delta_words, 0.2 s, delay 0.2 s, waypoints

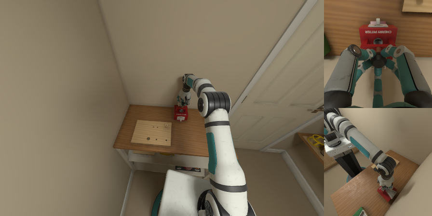R 187 694 692, -1 100 2, -53 -2 84, 28, tips 0 -21 145, 22 -6 146, 14 18 145, -13 18 145, -20 -6 145. Base. Camera 888, 0 74 67, 100 0 0

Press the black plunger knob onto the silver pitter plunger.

R down 1 tipaway 0 open 2t500499500i501500501m500501501r500500500l499500501 B500500499
